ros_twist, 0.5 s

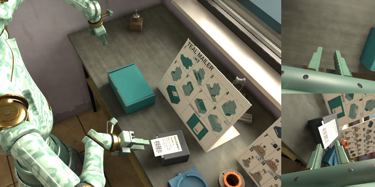R 440 -342 122, 84 -19 -51, 50 -13 86, 30. L 508 283 134, 18 1 -98, 0 -100 -1, 30. Base. Camera 215 -784 1116, 26 55 -80, 90 -43 0

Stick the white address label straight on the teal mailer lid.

right_twist: {linear: {x: 0.045, y: -0.014, z: -0.071}, angular: {x: -0.11, y: -0.50, z: -0.02}}
right_gripper: {position: 0.024}
left_twist: {linear: {x: 0.000, y: 0.000, z: -0.001}, angular: {x: 0.00, y: 0.00, z: 0.00}}
left_gripper: {position: 0.030}
cmd_vel: {linear: {x: 0.000, y: 0.000}, angular: {z: 0.000}}
